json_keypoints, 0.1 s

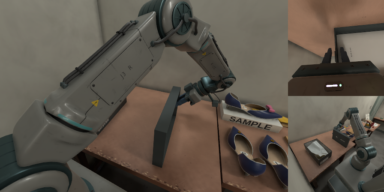R 589 -131 87, -6 71 -71, -100 -8 0, 28. Base. Camera 43 -219 449, 77 37 -52, 44 -90 1
{"arm": {"points": [595.8, -215.9, 171.5, 612.8, -129.3, 86.8, 564.9, -133.2, 86.8]}, "base": [0.0, 0.0, 0.000]}

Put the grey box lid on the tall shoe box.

{"arm": {"points": [597.7, -238.4, 183.4, 614.7, -151.8, 98.7, 566.9, -155.7, 98.7]}}
